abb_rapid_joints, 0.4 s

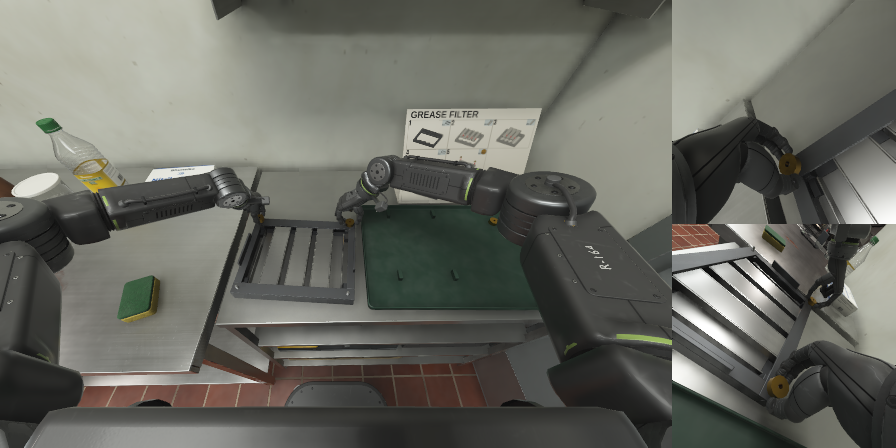R joints 83 24 -102 72 109 -50 -43, 568 -44 56, -2 -13 -99, 14 98 -13, 26, tips 13 20 104, 20 60 105, 5 58 106, -8 34 56, -18 33 50. L joints 84 49 -104 93 57 -54 63, 583 236 56, -12 -1 -99, -99 -6 12, 24, tips 12 -21 104, 20 -58 105, 5 -57 106, -8 -34 55, -18 -32 50. Torso joints 790. Base. Head 0 50. Camera 132 1 575, 63 0 -77, 0 -100 0
T_ROB_R: MoveAbsJ [83.0,23.9,-102.1,71.5,108.7,-50.2,-42.9], vmax, fine, tool0;
T_ROB_R: g_MoveTo 25.6;
T_ROB_R: Set_thumb [13.1,20.5,104.3];
T_ROB_R: Set_index [20.1,59.5,105.2];
T_ROB_R: Set_middle [4.9,57.8,105.6];
T_ROB_R: Set_ring [-8.2,33.9,55.8];
T_ROB_R: Set_little [-18.2,32.8,50.4];
T_ROB_L: MoveAbsJ [83.9,48.6,-104.2,93.2,56.7,-54.2,62.5], vmax, fine, tool0;
T_ROB_L: g_MoveTo 23.7;
T_ROB_L: Set_thumb [12.2,-21.1,104.4];
T_ROB_L: Set_index [20.2,-57.9,105.0];
T_ROB_L: Set_middle [5.4,-57.0,105.5];
T_ROB_L: Set_ring [-8.1,-33.5,55.5];
T_ROB_L: Set_little [-18.2,-32.5,50.3];
Set_torso [790.0];
Set_base [0.0,0.0,0.0];
Set_head [0.0,50.4];

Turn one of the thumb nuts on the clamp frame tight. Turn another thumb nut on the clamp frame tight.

T_ROB_R: MoveAbsJ [79.0,19.1,-95.8,60.4,115.1,-63.8,-71.1], vmax, fine, tool0;
T_ROB_R: g_MoveTo 18.8;
T_ROB_R: Set_thumb [13.1,26.5,103.3];
T_ROB_R: Set_index [19.5,55.3,104.7];
T_ROB_R: Set_middle [5.3,53.4,104.1];
T_ROB_R: Set_ring [-8.2,34.0,54.3];
T_ROB_R: Set_little [-17.2,32.8,48.9];
T_ROB_L: MoveAbsJ [82.1,45.1,-102.2,92.9,50.5,-67.1,85.8], vmax, fine, tool0;
T_ROB_L: g_MoveTo 6.7;
T_ROB_L: Set_thumb [13.7,-32.4,101.2];
T_ROB_L: Set_index [19.2,-53.0,104.1];
T_ROB_L: Set_middle [5.3,-50.8,103.3];
T_ROB_L: Set_ring [-8.1,-33.5,53.5];
T_ROB_L: Set_little [-17.7,-33.0,48.3];
Set_base [0.1,0.0,0.0];
